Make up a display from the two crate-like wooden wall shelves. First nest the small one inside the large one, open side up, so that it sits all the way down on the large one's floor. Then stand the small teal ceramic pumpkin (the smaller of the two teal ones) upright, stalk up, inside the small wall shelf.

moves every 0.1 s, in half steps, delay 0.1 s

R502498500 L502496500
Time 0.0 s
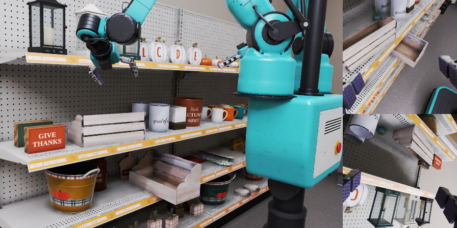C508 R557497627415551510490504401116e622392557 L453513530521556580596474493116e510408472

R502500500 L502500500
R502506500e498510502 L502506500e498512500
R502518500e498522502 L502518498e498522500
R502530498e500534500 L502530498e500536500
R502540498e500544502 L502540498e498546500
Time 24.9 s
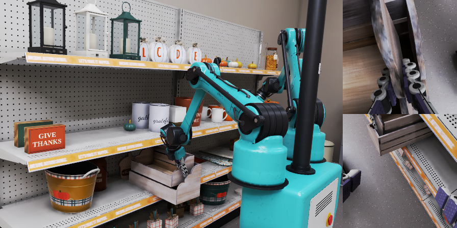C508 R597567671439579494490500599116e630466584 L522631631533588534569503427009e531507542

L512498512
L509498507
L505500503
L502504502
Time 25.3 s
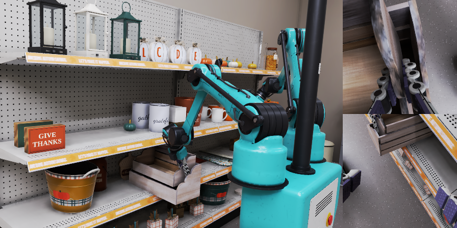C508 R597567671439579494490500599116e630466584 L524632633532588535569503428009e532508544

L500512500
L500520500
L498530500
L498538500
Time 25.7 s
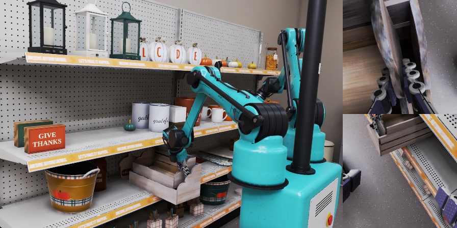C508 R597567671439579494490500599116e630466584 L524635633532588535569503428009e532510544

L498544500
L498548500
L498546500
L498540500503500504500
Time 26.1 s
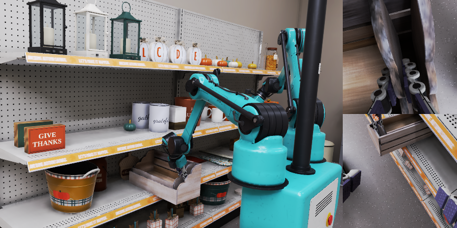C508 R597567671439579494490500599116e630466584 L524643634533588535569503428009e531517546

L498530498
L500520498
L500510498
hold
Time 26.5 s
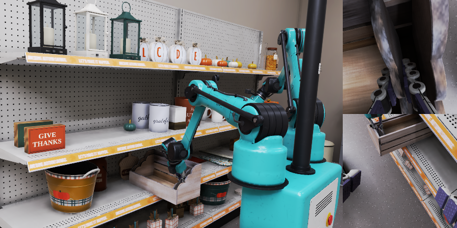C508 R597567671439579494490500599116e630466584 L524649634532588534569503428009e531523547

L500496498502500502500
hold
hold
L500496500500500500510
L500496500500500500507
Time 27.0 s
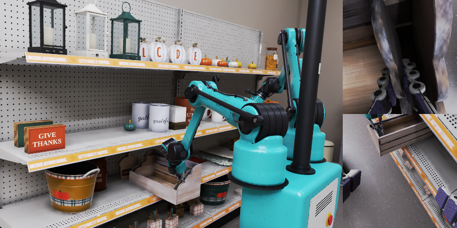C508 R597567671439579494490500599116e630466584 L524650634532588534569503428009e531524547

hold
hold
R495496497500502500500 L499494496
R468498489500508502500 L495480493
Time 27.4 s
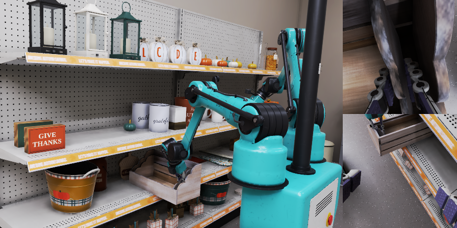C508 R597567671439579494490500599116e629466584 L524650634532589534569502428016e531524547

R434498479501514504500 L488462486
R402500468501522504500 L481440479
R383500463501526504500 L472422472502500498500
R375500462501530506500 L460410461503500495500
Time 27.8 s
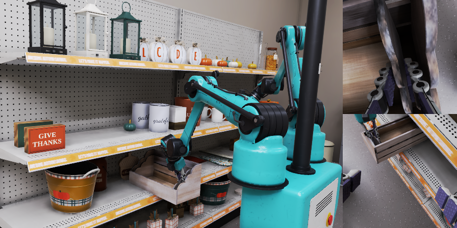C508 R586568668437578499499500600116e627464581 L521643632532588534569503428016e530519546

R371500461501530506497 L450404451507500493500
R371500463501530508500 L442404440509498493500
R371498463501528508495 L439408430511498490513
R371498463501530508500 L440416420512496488500
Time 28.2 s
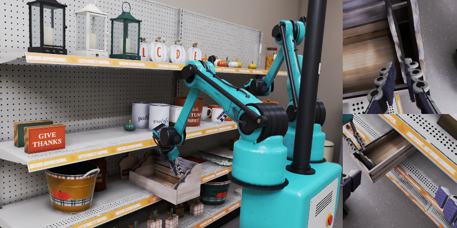C508 R564568662436576511517500599112e619460575 L513627623535586538570503428016e526505539

R369500463501530506497 L438428412514494486534
R369502465503530506500 L439438402518492483500
R369500465503528506500 L440448396517492481529
R370500467503528506500 L443456391519490481500
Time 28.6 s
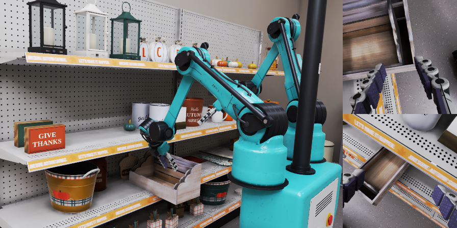C508 R541569656436574523534500594108e612458570 L502616608540579546573503432054e519495529

R370500469503528506495 L445462391519490481528
R368502471503528506500 L445466387519488481500
R367504473503528506497 L445468387519488481514
R365504478503528506500 L447472387519488481500
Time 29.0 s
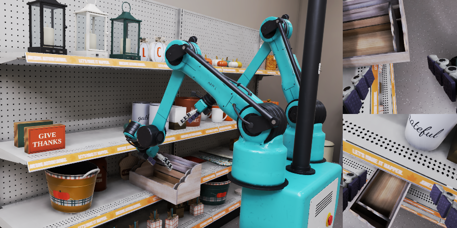C508 R519570651439572534549500587101e603459567 L492609590545568558578503437093e509491517

R366504482503528504497 L449474388519490481500
R367506490502526502500 L453478400518490483500
R368508495502526502500 L461482415514492486500
R367510506500524500500 L476488445509496491500
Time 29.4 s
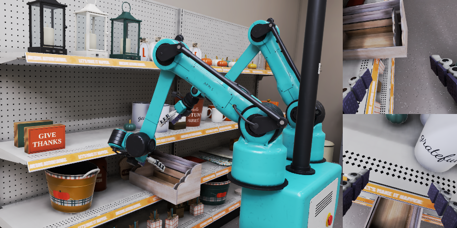C508 R496572648444570544562500578097e591463566 L483605571547556568582501443096e500491504

R371512517500522500500
R377514532497518496500
R387518545495514497500 L502496500500500500500
R407518552495510495500 L502496500
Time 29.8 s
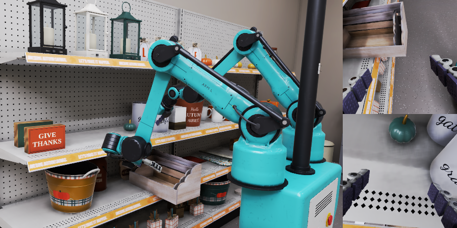C508 R473575652451571550572500570097e577473568 L481605566548553570583500444096e497492500

R431516551495506495500
R459508536
R485502518498502498500
hold
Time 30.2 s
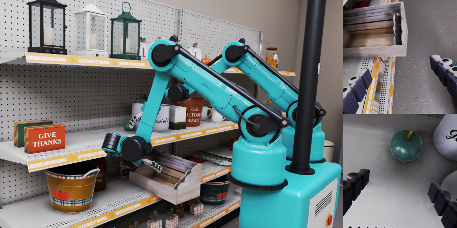C508 R462578659456574550574500567097e568484573 L481605566548553570583500444096e497492500

hold
hold
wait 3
R505496503 L502498502
hold
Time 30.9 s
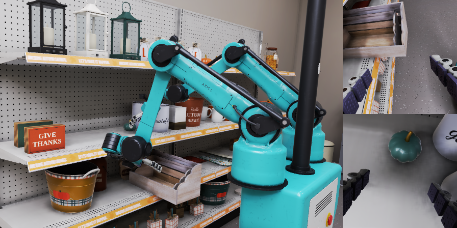C508 R462578660456574550575500566097e567485574 L481605566548553570583500444096e497492500

hold
hold
hold
R483508519495500497500
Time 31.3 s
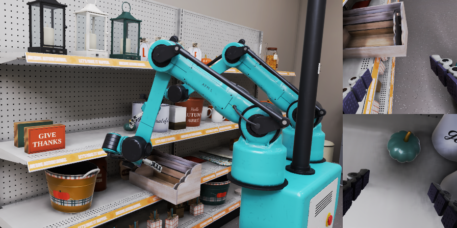C508 R462578660456574550575500566097e568485574 L481605567548553570583500444096e497492500

R463516540493500493500
R448524556491500491500
R446524559491500493500
R453516551493500495500
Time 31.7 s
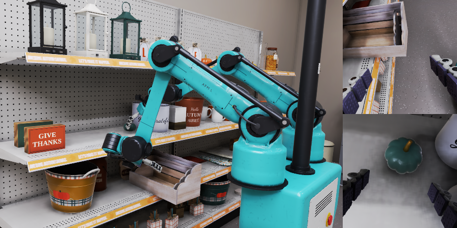C508 R455581667459578547575500566097e564493578 L481605567548553570583500444096e497492500

R462510546495500497500
R469506537
R476502530498500500500
R485500518
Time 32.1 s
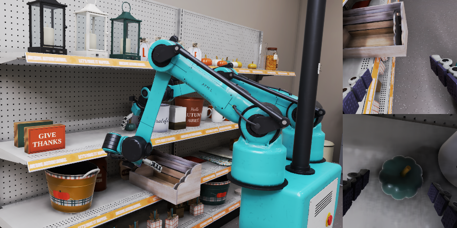C508 R448584675461581544575500566097e558510583 L481605567548553570583500444096e497492500

hold
hold
hold
hold
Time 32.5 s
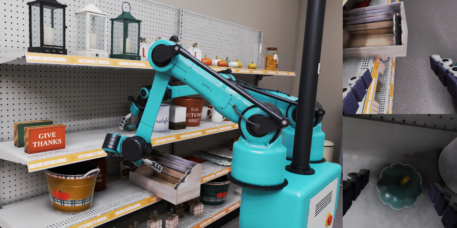C508 R447584676461581544575500566097e557516585 L481605567548553570583500444096e497492500

R502496500500498500461
hold
R504496499
hold
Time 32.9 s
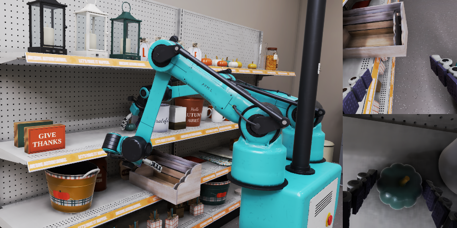C508 R447584676461581544574500567066e557516585 L481605567548553570583500444096e497492500

hold
hold
hold
R505488495
R509480491
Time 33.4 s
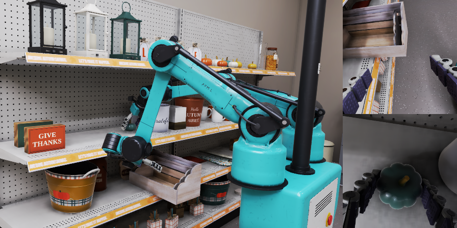C508 R447584676460581543574500567065e557516585 L481605567548553570583500444096e497492500

R510472488
R512472488
R509478493
R507486495
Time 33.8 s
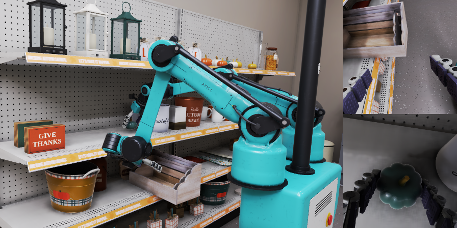C508 R448580675460581544574500567065e558510584 L481605567548553570583500444096e497492500

R504492497
hold
hold
R525492478502504502500
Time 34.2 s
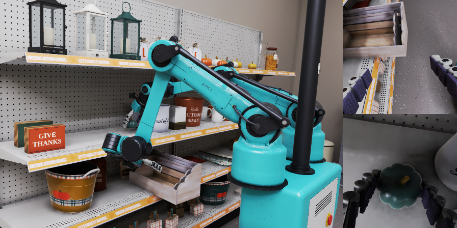C508 R449579674461581543574500567065e559509583 L481605567548553570583500444096e497492500

R552488456502506502500
R582482429505510503500
R601480416504510501500
R608482413504512501500
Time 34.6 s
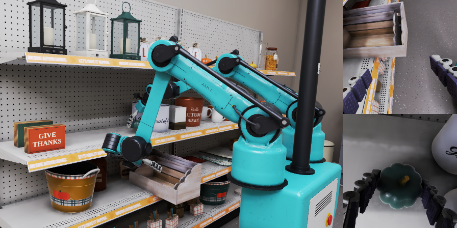C508 R457578667460579547577500564065e563495579 L481605567548553570583500444096e497492500

R613486414502512502500
R613488416502512502500
R615492418502512500500
R617496420500512500500
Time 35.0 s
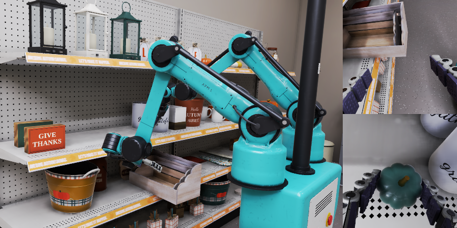C508 R476576652462577551581500559065e573477569 L481605567548553570583500444096e497493500

R620504423500514498500
R619518430497516496500
R616534436495518495500
R602564454491520493500
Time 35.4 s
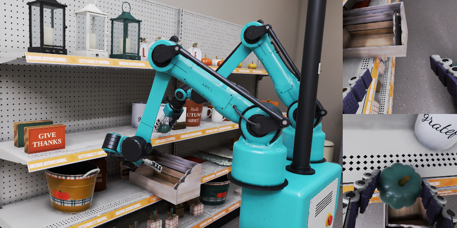C508 R493577640466577554585500553065e582466562 L481605567548553570583500444096e497493500

R583590473489520494500
R557612500487522494500
R531624520487522494500
R509628535489520494500
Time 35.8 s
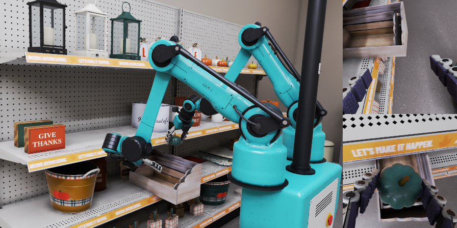C508 R509593635475581554591500542065e580468563 L481605567548553570583500444096e497493500

R496628543491520495500
R489624546493518497500
R483618547494516499500
R482610543496514499500
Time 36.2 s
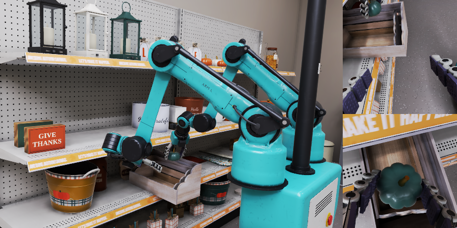C508 R508616642483584552595500531065e568484574 L481605567548553570583500444096e497492500

R484600539496512499500
R485588533498510500500
R486578528498508500500
R489570524498506500500
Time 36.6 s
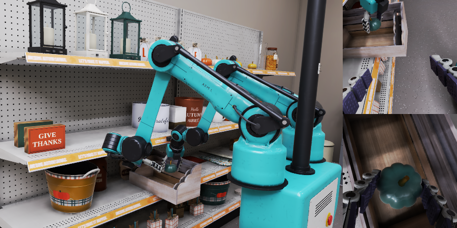C508 R505634649487585551597500524065e561502581 L481605567548553570583500444096e497492500

R493564519500506500500
R494556513
R493550509
R495544507498502500500
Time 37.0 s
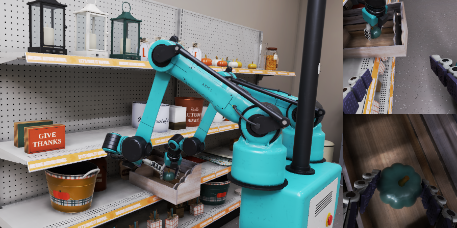C508 R503645653489585552598500521065e557514584 L481605567548553570583500444096e497492500

R497538505
R501534504
R500530502
R500526502
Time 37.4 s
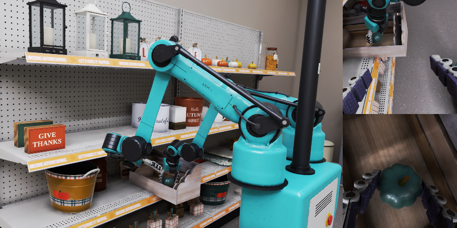C508 R503652654489585551598500521065e556521586 L481605567548553570583500444096e497492500

R500522500
R502514500
hold
hold
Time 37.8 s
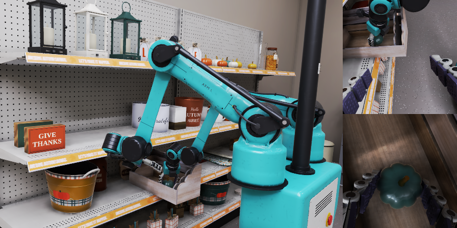C508 R503656654489585551598500521065e556526586 L481605567548553570583500444096e497492500

hold
R500498500500500500515
hold
hold
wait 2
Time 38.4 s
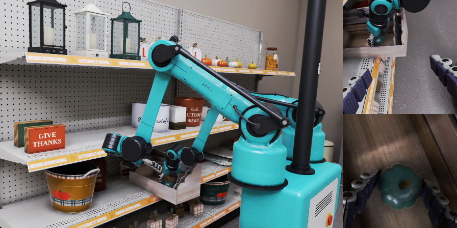C508 R503657654489585551598500521078e556526586 L481605567548553570583500444096e497493500

hold
R503486495
R505468491500498500500
R506442485502496500500
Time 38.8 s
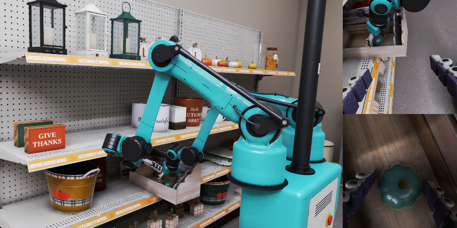C508 R503656653489585551598500521080e556526586 L481605567548553570583500444096e497492500

R509418478502494500500
R512396472502492502500
R517380467502490502500
R519372463502490502500
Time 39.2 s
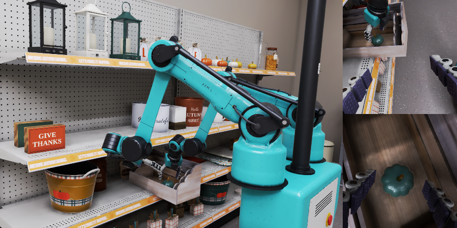C508 R504642650487585551597500524080e557514584 L481605567548553570583500444096e497493500

R521370463502490500500
R521378465502490500500
R520392471502492500500
R517420479502494502500
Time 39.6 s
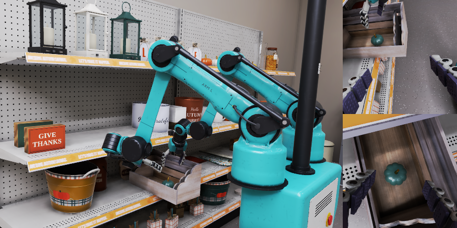C508 R507621643484584551595500530080e564493578 L481605567548553570583500444096e497493500

R510454488
R503480495
hold
hold
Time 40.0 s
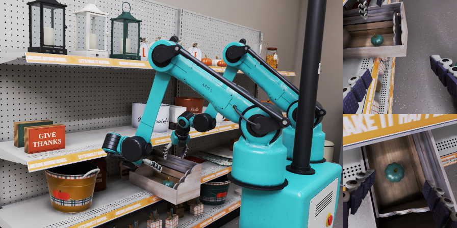C508 R509613641482584551595500532080e568484574 L481605567548553570583500444096e497493500

hold
hold
hold
hold
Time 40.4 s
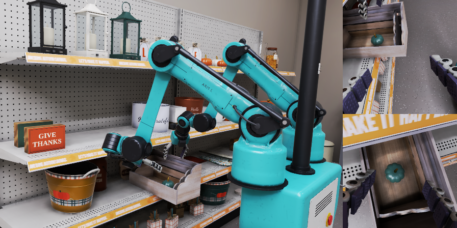C508 R509613641482584552595500532080e568484574 L481605567548553570583500444096e497493500

hold
hold
hold
hold
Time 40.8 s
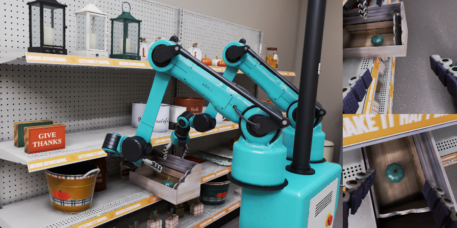C508 R509613641482584552595500532080e568484574 L481605567548553570583500444096e497493500

done
